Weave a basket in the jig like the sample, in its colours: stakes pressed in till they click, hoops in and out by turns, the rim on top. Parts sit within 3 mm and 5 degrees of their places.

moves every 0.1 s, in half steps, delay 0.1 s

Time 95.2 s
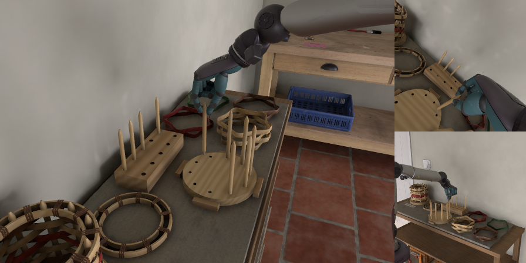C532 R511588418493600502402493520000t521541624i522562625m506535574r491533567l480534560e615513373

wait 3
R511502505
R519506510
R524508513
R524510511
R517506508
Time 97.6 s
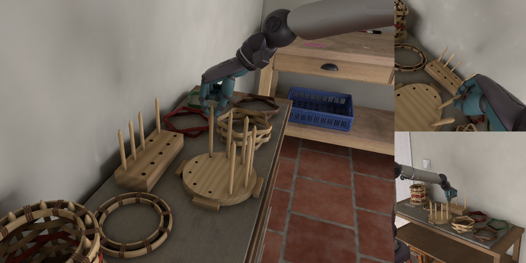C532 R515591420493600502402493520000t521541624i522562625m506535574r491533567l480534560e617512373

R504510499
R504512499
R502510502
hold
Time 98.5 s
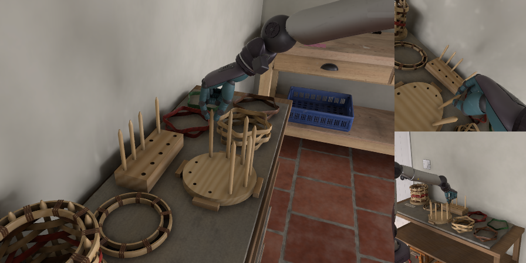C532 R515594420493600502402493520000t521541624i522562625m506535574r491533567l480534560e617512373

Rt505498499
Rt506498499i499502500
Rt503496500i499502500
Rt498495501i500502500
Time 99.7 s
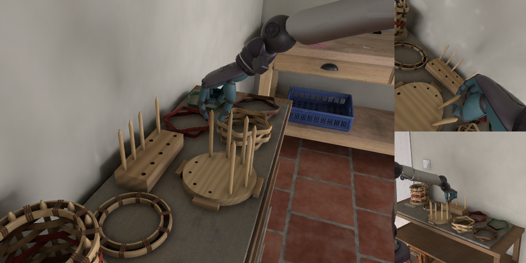C532 R515594420493600502402493520007t520529625i521566625m506535574r491533567l480534560e617512373

hold
hold
hold
hold
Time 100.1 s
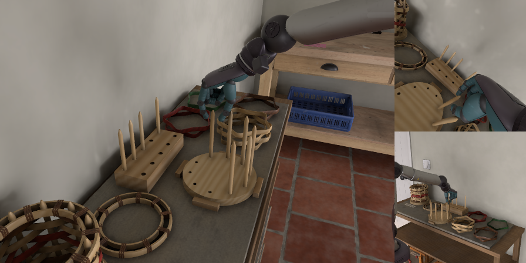C532 R515594420493600502402493520007t520528625i521566625m506535574r491533567l480534560e617512373

hold
hold
hold
hold
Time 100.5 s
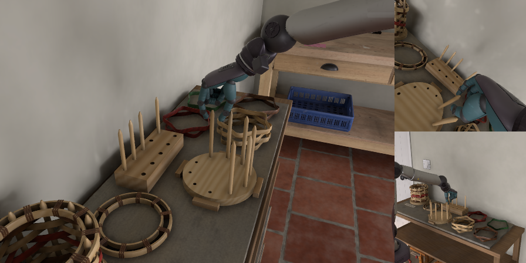C532 R515594420493600502402493520007t520528625i521566625m506535574r491533567l480534560e617512373

hold
hold
hold
hold
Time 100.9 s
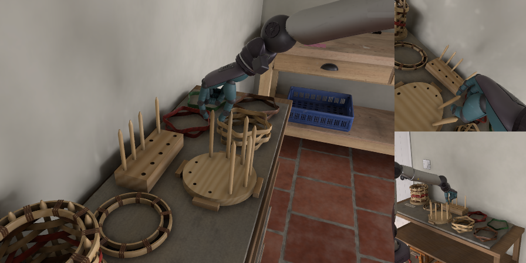C532 R515594420493600502402493520007t520528625i521566625m506535574r491533567l480534560e617512373

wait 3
R502478502
R502462500500502500500
R506458497500510500500
R511470494500518500500
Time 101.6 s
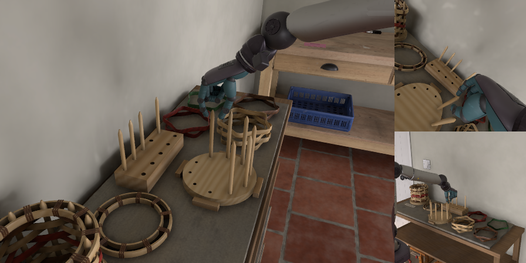C532 R515591420493600502402493521007t520528625i521566625m506535574r491533567l480534560e617512373

R513480494500526500500
R515484492500528500500
R515486492500530500500
R515486494500528500500
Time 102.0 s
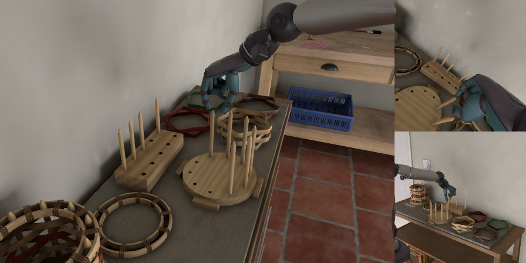C532 R517587419494600502406493533007t520528625i521566625m506535574r491533567l480534560e621511370

R513492494500520500500
R511498494
R510510497
R508522497
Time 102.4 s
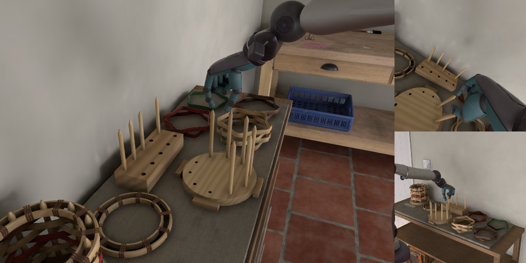C532 R519585418494600503411493545007t520528625i521566625m506535574r491533567l480534560e623511368

R506530499
R506534499
R506534499i501500501
Ri501499500
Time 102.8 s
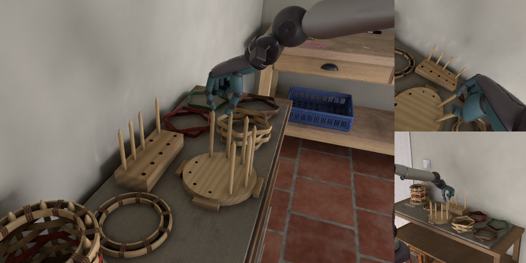C532 R519587418492600504411491545007t520528625i521565624m506535574r491533567l480534560e624511368

Ri501498500
hold
Ri500498500
Ri499498500
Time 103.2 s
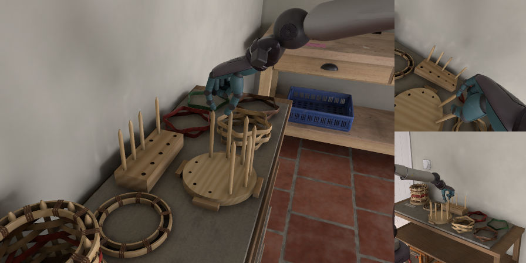C532 R519587418490599504411490545006t520528625i522564623m506535574r491533567l480534560e624511368

R506518497
R506498497i499498500
R487482494
R450470490499496496500i500498500
R409468486500490498500i500499500e423516494
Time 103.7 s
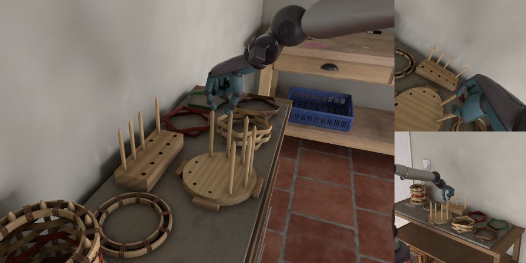C532 R518586417493600503411493545006t520528625i520563623m506535574r491533567l480534560e624511368

R383478481500484498500i500500501
R368490479500478500500i500501501
R366496479500476500500
R366498479498476502500i501502501
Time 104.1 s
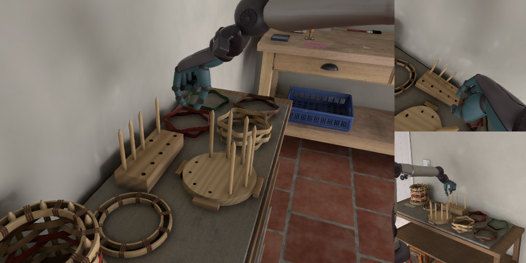C532 R495583414494600503406494534006t520528625i520563624m506535574r491533567l480534560e604517369

R366498479498476502500i501502501
R376508480500480502500i500502501
R395528484500484502500
R428548487
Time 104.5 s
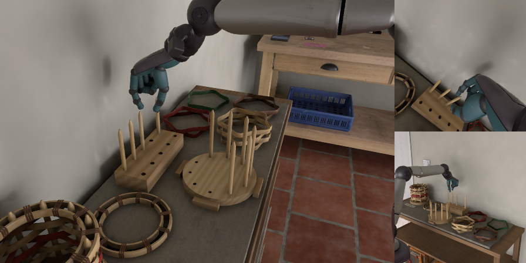C532 R475583411494600502403494523007t520528625i521566626m506535574r491533567l480534560e590525373

R461560495
R488558498
R500546500
R502530500
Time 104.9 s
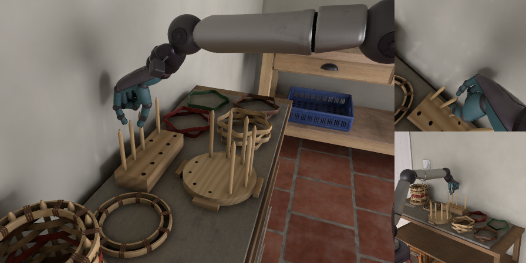C532 R468593409494600501402493521007t520528625i521566626m506535574r491533567l480534560e581532375

R502514502
hold
hold
hold
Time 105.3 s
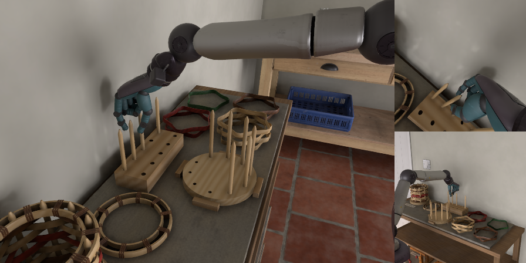C532 R468596409493600501402493521007t520528625i521566626m506535574r491533567l480534560e581532375

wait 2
Rt499504500i501498500
Ri501497500
Rt499504500i501496499
Rt500505500i500496499
Rt500505500i500496499
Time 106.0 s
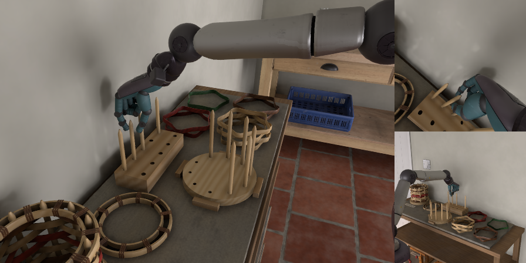C532 R468596409493600501402493521001t519532625i522562625m506535574r491533567l480534560e581532375

Rt501505500
Rt501506499i500497500
Rt501507499
Rt501508498i499497499
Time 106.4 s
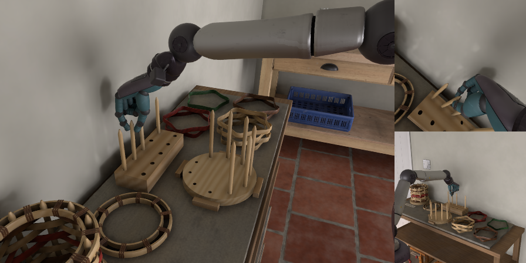C532 R468596409493600501402493521000t520538625i522560625m506535574r491533567l480534560e581532375

Rt502508498i499495499
Rt501508498
hold
Rt501507498i500495498
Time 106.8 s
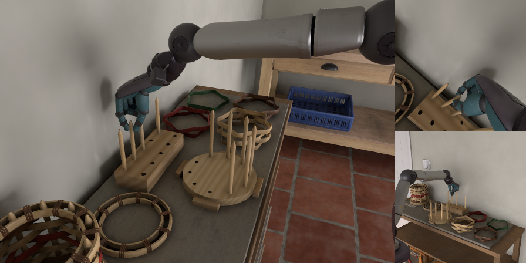C532 R468596409493600501402493521000t521540625i521561626m506535574r491533567l480534560e581532375

Rt501506498
R502490502
R502476502
R502462502
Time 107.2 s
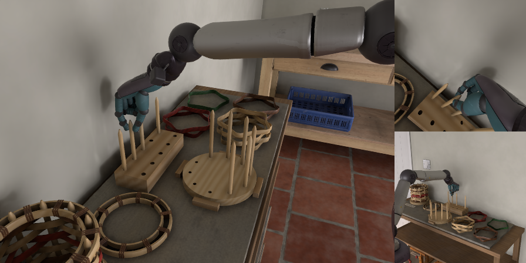C532 R468595409493600501402493521000t521541625i522561625m506535574r491533567l480534560e581532375

R504454499
R502448500
R502448500
R518452496
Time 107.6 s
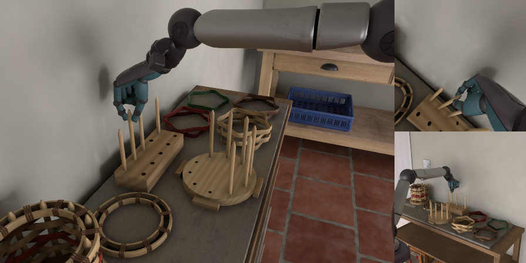C532 R468588409493600502402493521000t521541625i522561625m506535574r491533567l480534560e581531375

R543460486
R571472474
R594486465
R606498462
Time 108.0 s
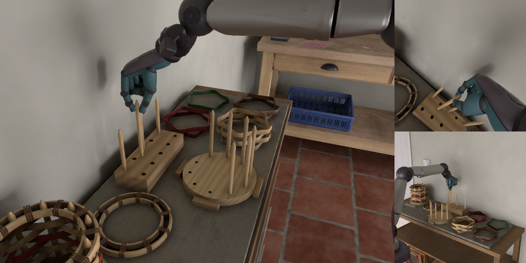C532 R475582406493600501402493521000t521541625i522561625m506535574r491533567l480534560e587526373

R612506459
R612510459
R610514459
R594522465
